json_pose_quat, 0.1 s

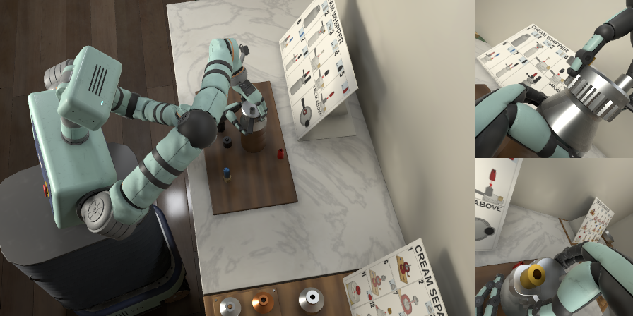R 572 -28 206, 0 0 -100, 37 -93 0, 60, tips 14 3 105, 19 75 105, 4 75 105. L 575 -22 133, 58 -81 -9, -81 -58 0, 77, tips 13 8 104, 18 -83 106, 3 -80 106. Base. Camera 235 -810 1469, 16 45 -88, 92 -38 -3
{"right": {"position": [0.572, -0.028, 0.206], "rotation": [0.001, -0.982, -0.186, -0.001], "gripper": 0.060, "thumb": [0.014, 0.003, 0.105], "index": [0.019, 0.075, 0.105], "middle": [0.004, 0.075, 0.105]}, "left": {"position": [0.575, -0.022, 0.133], "rotation": [0.309, 0.657, -0.337, 0.599], "gripper": 0.077, "thumb": [0.013, 0.008, 0.104], "index": [0.018, -0.083, 0.106], "middle": [0.003, -0.080, 0.106]}, "base": [0.000, 0.000, 0.000]}

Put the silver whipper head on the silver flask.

{"right": {"position": [0.571, -0.027, 0.206], "rotation": [-0.002, -0.982, -0.186, -0.001], "gripper": 0.045, "thumb": [0.014, 0.015, 0.105], "index": [0.018, 0.067, 0.105], "middle": [0.004, 0.071, 0.105]}, "left": {"rotation": [0.307, 0.657, -0.337, 0.600], "gripper": 0.062, "thumb": [0.013, -0.033, 0.105], "index": [0.018, -0.063, 0.109], "middle": [0.004, -0.068, 0.105]}}
